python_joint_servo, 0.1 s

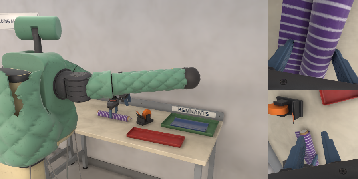R joints 96 56 -105 136 -118 77 -7, 620 -191 221, 39 1 -92, -92 -2 -39, 30. L joints 91 26 -117 94 88 -63 -20, 778 44 24, -1 0 -100, -100 -2 1, 70. Torso joints 727. Base. Camera -793 -1036 799, 84 47 -28, 49 -87 -1
right.servo_j([1.674, 0.973, -1.826, 2.366, -2.063, 1.343, -0.122])
right.gripper.move(0.030)
left.servo_j([1.581, 0.449, -2.041, 1.645, 1.539, -1.104, -0.346])
left.gripper.move(0.070)
torso.move(0.727)
base.move(0.000, 0.000, 0.000)

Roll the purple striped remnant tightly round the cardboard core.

right.servo_j([1.682, 0.974, -1.827, 2.370, -2.057, 1.344, -0.121])
left.servo_j([1.599, 0.444, -2.035, 1.620, 1.567, -1.115, -0.375])
torso.move(0.724)
